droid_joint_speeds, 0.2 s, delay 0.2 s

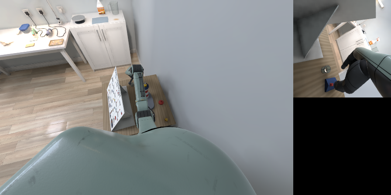R joints -44 32 75 10 -67 -46, 571 521 870, 34 -5 -94, 12 99 -1, 29, tips 19 23 149, 19 90 150, 8 52 89, -13 48 79. Torso joints 643. Base. Head 35 58. Camera 86 40 1609, 44 30 -85, 57 -82 0

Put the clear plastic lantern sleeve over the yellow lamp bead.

[-0.04, 0.05, -0.19, -0.02, 0.15, 0.02, 0.74, 0.000, 0.000, 0.000, 0.000, 0.000, 0.000, 0.000, 0.000, 0.000, 0.000, 0.000, 0.000, 0.000, 0.000, 0.000, 0.00, 0.00, 0.00]
